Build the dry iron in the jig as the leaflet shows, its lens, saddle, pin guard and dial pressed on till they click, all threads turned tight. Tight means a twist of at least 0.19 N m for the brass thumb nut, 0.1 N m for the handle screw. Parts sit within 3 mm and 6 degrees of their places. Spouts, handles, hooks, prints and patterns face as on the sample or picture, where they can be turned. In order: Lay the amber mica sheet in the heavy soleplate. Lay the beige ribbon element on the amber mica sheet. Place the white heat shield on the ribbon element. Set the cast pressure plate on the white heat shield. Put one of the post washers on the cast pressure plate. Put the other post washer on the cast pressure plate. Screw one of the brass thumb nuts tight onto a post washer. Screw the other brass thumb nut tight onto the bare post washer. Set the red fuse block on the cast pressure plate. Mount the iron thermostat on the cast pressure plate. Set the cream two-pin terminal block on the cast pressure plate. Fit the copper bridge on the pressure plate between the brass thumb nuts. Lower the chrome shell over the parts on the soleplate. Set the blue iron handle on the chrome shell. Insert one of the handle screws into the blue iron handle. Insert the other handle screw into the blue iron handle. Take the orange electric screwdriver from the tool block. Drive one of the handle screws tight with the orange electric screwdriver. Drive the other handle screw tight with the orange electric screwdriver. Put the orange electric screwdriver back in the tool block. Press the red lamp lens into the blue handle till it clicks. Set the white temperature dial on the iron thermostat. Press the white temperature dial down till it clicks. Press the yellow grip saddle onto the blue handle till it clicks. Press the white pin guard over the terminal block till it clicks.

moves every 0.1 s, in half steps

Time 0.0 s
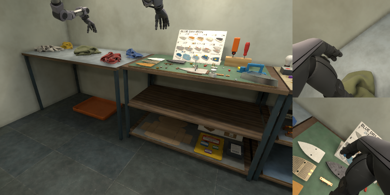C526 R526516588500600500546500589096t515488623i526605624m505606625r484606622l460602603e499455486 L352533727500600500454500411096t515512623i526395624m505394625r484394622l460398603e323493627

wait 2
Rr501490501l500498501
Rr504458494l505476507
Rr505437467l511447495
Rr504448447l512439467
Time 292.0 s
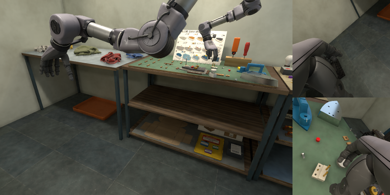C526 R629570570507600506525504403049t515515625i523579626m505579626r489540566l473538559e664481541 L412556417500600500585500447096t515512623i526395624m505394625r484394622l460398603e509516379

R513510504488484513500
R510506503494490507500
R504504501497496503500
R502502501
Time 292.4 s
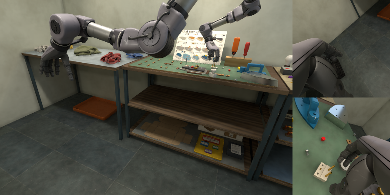C526 R631572571500600500533500405049t515515625i523579626m505579626r489540566l473538559e664482541 L412556417500600500585500447096t515512623i526395624m505394625r484394622l460398603e509516379

hold
hold
R517510499
R530520496
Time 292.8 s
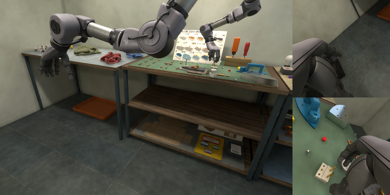C526 R633573571500600500533500405049t515515625i523579626m505579626r489540566l473538559e664482541 L412556417500600500585500447096t515512623i526395624m505394625r484394622l460398603e509516379

R532530497
R521532498
R509532498
R504528501
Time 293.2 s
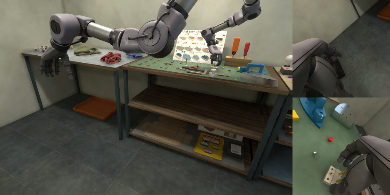C526 R637580570500600500533500405049t515515625i523579626m505579626r489540566l473538559e664487537 L412556417500600500585500447096t515512623i526395624m505394625r484394622l460398603e509516379

R502528501
R500526500
R498522499
R498516499
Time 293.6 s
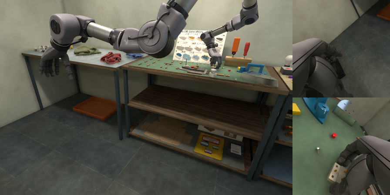C526 R637585570500600500533500405049t515515625i523579626m505579626r489540566l473538559e660494534 L412556417500600500585500447096t515512623i526395624m505394625r484394622l460398603e509516379

R500510500
hold
R500500500
Rt500504500i500498500m500498500
Rt500507500i499494500m500494500
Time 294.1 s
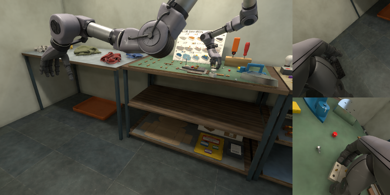C526 R637586570500600500533500405049t515515625i523579626m505579626r489540566l473538559e660496534 L412556417500600500585500447096t515512623i526395624m505394625r484394622l460398603e509516379

Rt500510500i499491500m500491500
Rt500506500
Rt501500500i499494500m500498500
Rt501508498i500496499m500497498
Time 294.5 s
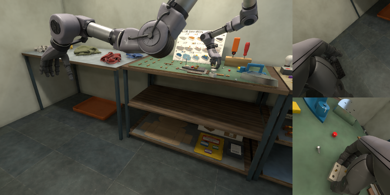C526 R637586570500600500533500405037t515519625i523571626m505572626r489540566l473538559e660496534 L412556417500600500585500447096t515512623i526395624m505394625r484394622l460398603e509516379

Rt502516496i500493498m500494497r500500497l500500498
Rt502523494i499491497m500491497
R500498500r500500497l500500497
R500490500i499489498r500500497
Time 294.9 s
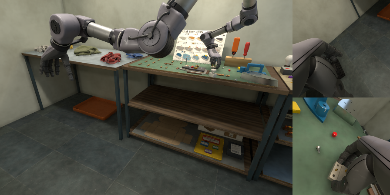C526 R637586570500600500533500405035t515522624i523572625m505572625r489540563l473538557e660496534 L412556417500600500585500447096t515512623i526395624m505394625r484394622l460398603e509516379

R501480502m500490497l500500498
R501470502r500500497l500500498
R500464500
R500472500r500501497l500501498
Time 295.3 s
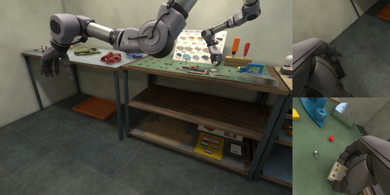C526 R637579570500600500533500405035t515522624i523572626m505572625r489540559l473538554e663489537 L412556417500600500585500447096t515512623i526395624m505394625r484394622l460398603e509516379

R500484500
R499492498t501520495r500501498l500501498
R500496500
Rr500501498l500501498
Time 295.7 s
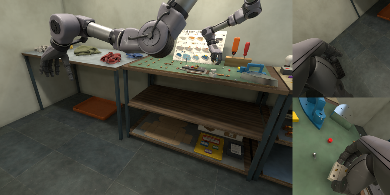C526 R637578570500600500533500405035t514522624i523572626m505572625r488542557l473539552e664485538 L412556417500600500585500447096t515512623i526395624m505394625r484394622l460398603e509516379

hold
hold
R495494494504508493500
R491490489511518482500
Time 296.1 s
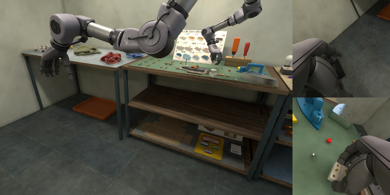C526 R637577570504600502529501404035t514522624i523572626m505572625r488542555l472540551e664485538 L412556417500600500585500447096t515512623i526395624m505394625r484394622l460398603e509516379

R484484485521530473500
R480482482527538464500
R477482481533546460500
R477484479535552460500
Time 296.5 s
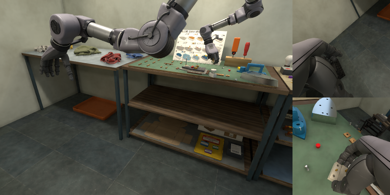C526 R634573567532593517503517401035t514522624i523572626m505572625r488542555l472540551e666484537 L412556417500600500585500447096t515512623i526395624m505394625r484394622l460398603e509516379

R479488479538554463500
R478490481542556464500
R478492483543556469500
R478494483541558473500t503520495i499489497r500501500l500501500
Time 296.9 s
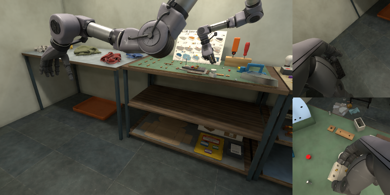C526 R630570563561576523473547416035t514522624i523572626m505572625r488542555l472540551e665492532 L412556417500600500585500447096t515512623i526395624m505394625r484394622l460398603e509516379

R480496484543558475500
R480498484546558478500
R482500484547558482500
R483500487545560488500
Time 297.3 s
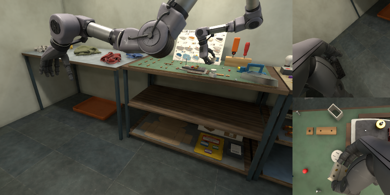C526 R627569560578560516455572447035t514522624i523572625m505572625r488543555l472541551e663500525 L412556417500600500585500447096t515512623i526395624m505394625r484394622l460398603e509516379

R484500489546560491500
R485500487546560493500
R485500487545560496500
R487498488545562503500
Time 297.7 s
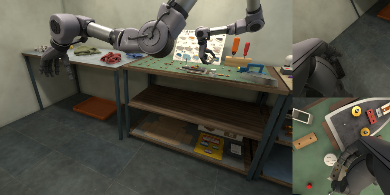C526 R624569556584554495446584503035t514522624i523572625m505572625r488543555l472541551e663504520 L412556417500600500585500447096t515512623i526395624m505394625r484394622l460398603e509516379

R489498488544562505500
R489498488544562505500
R487500486543562509500
R489498486544562513500
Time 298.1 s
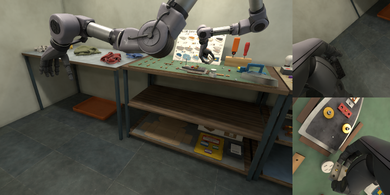C526 R621569553575563478455573552035t514522624i523572625m505572625r488543555l472541551e666504516 L412556417500600500585500447096t515512623i526395624m505394625r484394622l460398603e509516379

R491498487544560515500
R491498487543562517500
R490500485542562521500
R490500485541560524500
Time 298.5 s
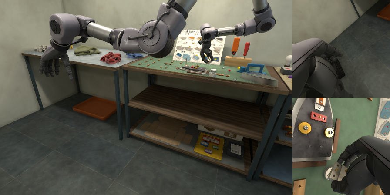C526 R618569550553580471478546586035t514522624i523572625m505572625r488543555l472541551e670504509 L412556417500600500585500447096t515512623i526395624m505394625r484394622l460398603e509516379

R493500481541560524500
R492502479538560526500
R490504478540560528500
R491506481537554530500
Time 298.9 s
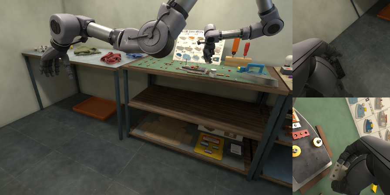C526 R615570546525595479512518598035t514522624i523572625m505572625r488543555l472541551e672507495 L412556417500600500585500447096t515512623i526395624m505394625r484394622l460398603e509516379

R491506481533548529500
R493506481530542525500
R492508483523534519500
R494506486518526516500
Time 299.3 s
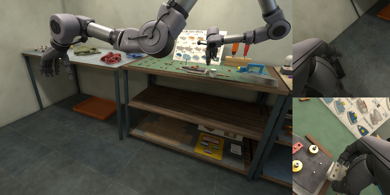C526 R613572543506600493536504593035t514522624i523572625m505572625r488543555l472541551e669511479 L412556417500600500585500447096t515512623i526395624m505394625r484394622l460398603e509516379

R494504492512518510500
R497502495507510506500
hold
R500500500502502501500
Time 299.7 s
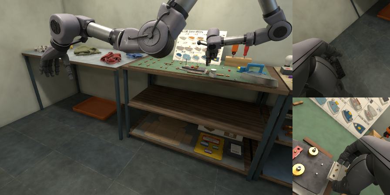C526 R612572542500600500544500590035t514522624i523572625m505572625r488543555l472541551e667512473 L412556417500600500585500447096t515512623i526395624m505394625r484394622l460398603e509516379

hold
hold
R500500500
hold
R498502501
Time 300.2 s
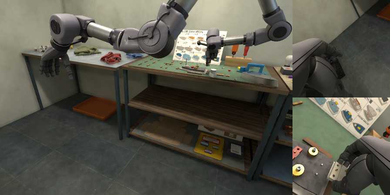C526 R612572542500600500545500590035t514522624i523572625m505572625r488543555l472541551e667513473 L412556417500600500585500447096t515512623i526395624m505394625r484394622l460398603e509516379

R486508506
R474516511
R469518514500498500500
R474518511
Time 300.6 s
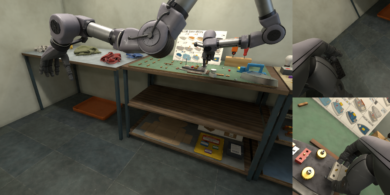C526 R607576545500600500544500590035t514522624i523572625m505572625r488543555l472541551e662516473 L412556417500600500585500447096t515512623i526395624m505394625r484394622l460398603e509516379

R488516507
R495514503
R500508500
R500506500
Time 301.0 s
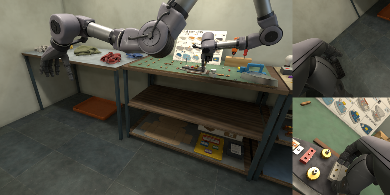C526 R605578545500600500544500590035t514522624i523572625m505572625r488543555l472541551e659518473 L412556417500600500585500447096t515512623i526395624m505394625r484394622l460398603e509516379

R502506501
R500504500
hold
hold
R500502500
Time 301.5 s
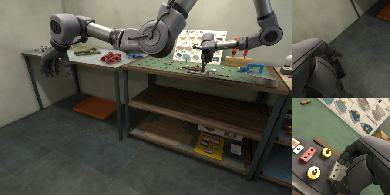C526 R606579545500600500544500590035t514522624i523572625m505572625r488543555l472541551e659518473 L412556417500600500585500447096t515512623i526395624m505394625r484394622l460398603e509516379

R500504500t502515497i499492498m500493498
Rt501505499i500497499m500497499
Rt500499500i500501500m500501500
hold
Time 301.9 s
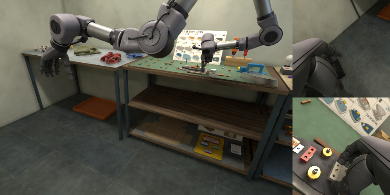C526 R606580545500600500544500590037t515521624i523573625m505573625r488543555l472541551e659518473 L412556417500600500585500447096t515512623i526395624m505394625r484394622l460398603e509516379

Ri500501500m500501500
Rt500499500i500501500m500501500
Ri500502500m500502500
R500490500t500498500
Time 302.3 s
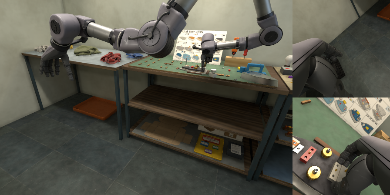C526 R606579545500600500544500590040t514520624i523574625m505574625r488543555l472541551e659518473 L412556417500600500585500447096t515512623i526395624m505394625r484394622l460398603e509516379

R500478500t500499500i500501500m500501500
R500464500r500498504l500498503
R500456500r500497506l501497505
R500456500r500498507l501498506
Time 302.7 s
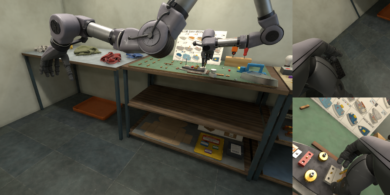C526 R606573545500600500544500590042t514519624i523575625m505575625r488541559l473539554e661517474 L412556417500600500585500447096t515512623i526395624m505394625r484394622l460398603e509516379

R500464500r500499506l500499505
R500476500r500500505
R500486500l500500502
R500492500
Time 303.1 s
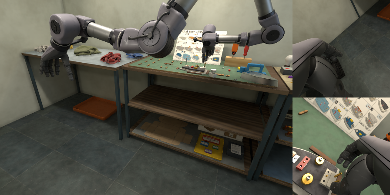C526 R605567545500600500544500590042t514519624i523575625m505575625r489540566l473538559e662516475 L412556417500600500585500447096t515512623i526395624m505394625r484394622l460398603e509516379

hold
hold
R500500500
Rt500497501i500504501m500496498
Rt500487501i501514502m500481487
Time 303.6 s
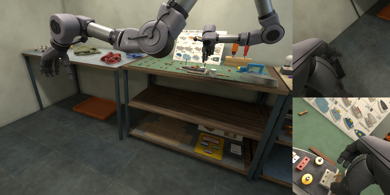C526 R606567545500600500544500590043t514517625i523578626m505573624r489541566l473538559e662516476 L412556417500600500585500447096t515512623i526395624m505394625r484394622l460398603e509516379

Rt500477501i502523501m500473471
Rt501474498i503524498m500474456
Rt501481497m500486467
hold
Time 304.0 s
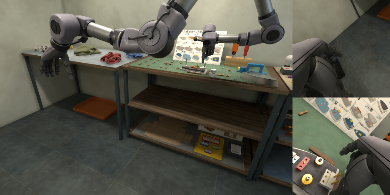C526 R606567545500600500544500590068t515490623i526603625m505543580r489541566l473538559e662516476 L412556417500600500585500447096t515512623i526395624m505394625r484394622l460398603e509516379

Rm500499494
Ri500501500m500500495
hold
hold
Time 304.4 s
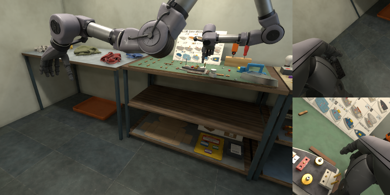C526 R606567545500600500544500590071t515488623i526605625m505543574r489541566l473538559e662516476 L412556417500600500585500447096t515512623i526395624m505394625r484394622l460398603e509516379

hold
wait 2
R486496513t500507502i500499501
R469492526500502500500t500511502i500495501
R447486545500504500500t500513501i499492501
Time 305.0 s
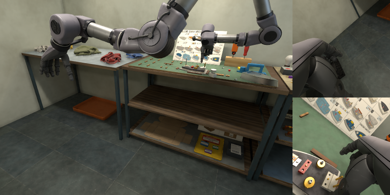C526 R603566548500600500544500590065t515493624i526603625m505543574r489541566l473538559e659518478 L412556417500600500585500447096t515512623i526395624m505394625r484394622l460398603e509516379

R431484557500506500500t500512498i499491501
R420486568500506500500t500510493i499490500
R417490571500506500500t500510489i499490496
R419494570500508500500t500510486i499490491
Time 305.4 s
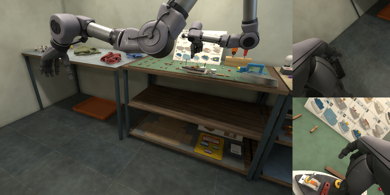C526 R587563561500600500548500588042t515509618i524589625m505543574r489541566l473538559e640526490 L412556417500600500585500447096t515512623i526395624m505394625r484394622l460398603e509516379

R417498569500508500500t500510490i499490488
R417504569502508501500t500510495i500491488
R420512568502508501500t500510498i499491492
R422528567502508501500t500510499i499490496
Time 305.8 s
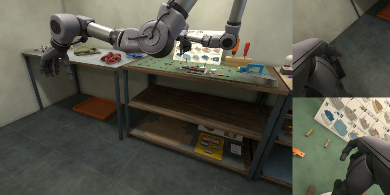C526 R570564576500600500553500585023t516521609i524576611m505543574r489541566l473538559e618528501 L412556417500600500585500447096t515512623i526395624m505394625r484394622l460398603e509516379

R425542563500508500500t500509500i499490499
R437552552500508500500t500506500i499490500
R448554541i500495500
R464548531502504501500t500498500i500499500
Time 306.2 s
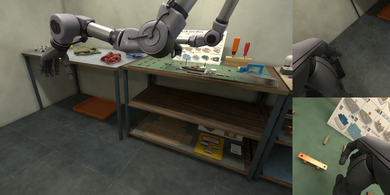C526 R557574588501600499558500582009t516530609i522565610m505543574r489541566l473538559e600524509 L412556417500600500585500447096t515512623i526395624m505394625r484394622l460398603e509516379

R474540524t500496499i500497498m500500499r500500499
R483526516t500495500i500498500m500501500r500499500
R490516507501500502500t500501500
R497508503t500502500i500499500
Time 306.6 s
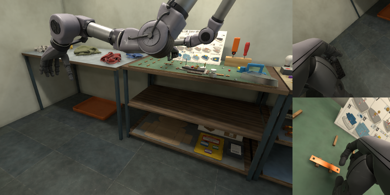C526 R552580591500600500559500581012t516526608i522563609m505544574r489540566l473538559e594522511 L412556417500600500585500447096t515512623i526395624m505394625r484394622l460398603e509516379

R499504502t501507498i500495498m500500498r500500498l500500498
R499500502t500502500i500499500m500499500r500501500l500500501
Rt500502500i500498500l500500501
Rt499499501i500503501m500500501r500500501l500500501
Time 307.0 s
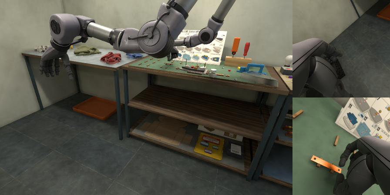C526 R552580592500600500559500581006t516531608i522560609m505543574r489541566l473538560e593522512 L412556417500600500585500447096t515512623i526395624m505394625r484394622l460398603e509516379

hold
R499502502
R490506512
R481510522
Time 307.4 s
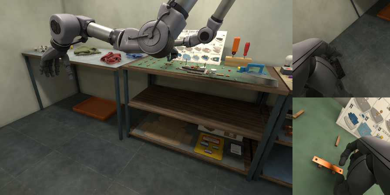C526 R551581593500600500559500581008t515530608i522563609m505544574r489540566l473538560e592521512 L412556417500600500585500447096t515512623i526395624m505394625r484394622l460398603e509516379

R472514531500502500500
R471516535
R475518528
R485516516
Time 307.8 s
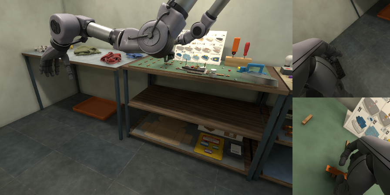C526 R546585600500600500559500580008t515530608i522563609m505544574r489540566l473538560e583515518 L412556417500600500585500447096t515512623i526395624m505394625r484394622l460398603e509516379

R494516507
R499514504
R499512502
R500508500
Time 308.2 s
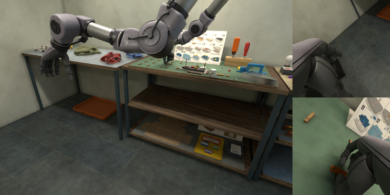C526 R545588600500600500559500580008t515530608i522563609m505544574r489540566l473538560e580513520 L412556417500600500585500447096t515512623i526395624m505394625r484394622l460398603e509516379

hold
R500502500
Rt500503500i500499500
Rt500506500i499495500
hold
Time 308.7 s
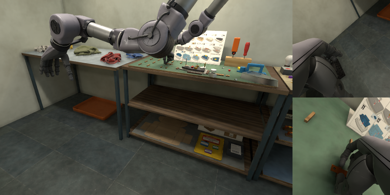C526 R545588600500600500559500581003t515534608i522560609m505544574r489540566l473538560e579513520 L412556417500600500585500447096t515512623i526395624m505394625r484394622l460398603e509516379

Ri499495500
Rt500502500i499495500
Rt500499500i500498500
Rt501500499i500498499
Rt501503497i500497497m500500497r500500497l500500498
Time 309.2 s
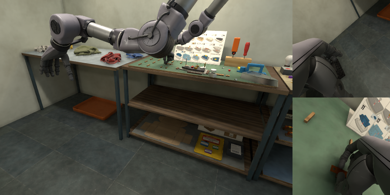C526 R545588600500600500559500580001t515534608i522557610m505544574r489540566l473538560e579513520 L412556417500600500585500447096t515512623i526395624m505394625r484394622l460398603e509516379

R499500498t501505497i500496497
R498494499t501506497i500494497m500500497r500500497l500500497
R500488500t501506498m500500497r500500497
R502486501m500500497l500500498
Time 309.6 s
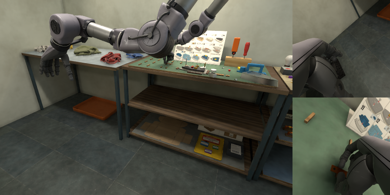C526 R545587600500600500559500581001t515534608i522557609m505544571r489540562l473538557e580513520 L412556417500600500585500447096t515512623i526395624m505394625r484394622l460398603e509516379

R502484501m500500497r500500497l500500498
R500482500m500500497r500501497l500500498
R498480501
R500484500m500500497r500501497l500501498
